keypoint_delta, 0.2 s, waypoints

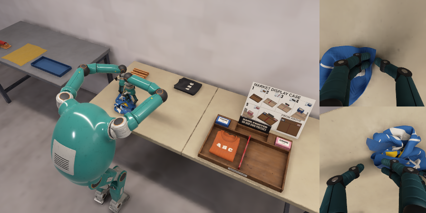R -231 1266 1320, 1 100 0, -78 1 63, 39, tips 0 -29 145, 12 27 146, -12 28 146. L -324 1361 1535, -4 100 -7, 49 8 87, 8, tips 0 12 142, 12 -13 144, -12 -14 144. Base. Camera 2176, -1 71 71, 100 1 0

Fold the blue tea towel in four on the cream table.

R500500500497500505504500498t500500501i500500500m500500500 L499500498493500488501500503t500495500i500505500m500505500 B500500500
